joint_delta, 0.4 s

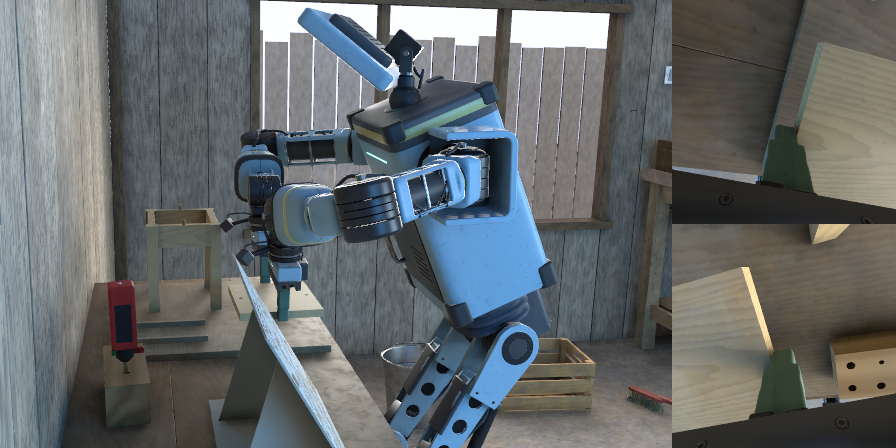R joints 108 28 -100 117 -99 74 -91, 388 -55 887, -1 12 -99, 1 -99 -12, 0. L joints 110 48 -104 126 81 -72 80, 383 167 886, 0 -11 -99, 3 -99 11, 0. Torso joints 440. Base. Camera 623 1717 1405, -21 -95 -21, -98 21 2

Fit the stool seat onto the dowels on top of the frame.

R590508591514631562490501 L598503590515653433495501 T501
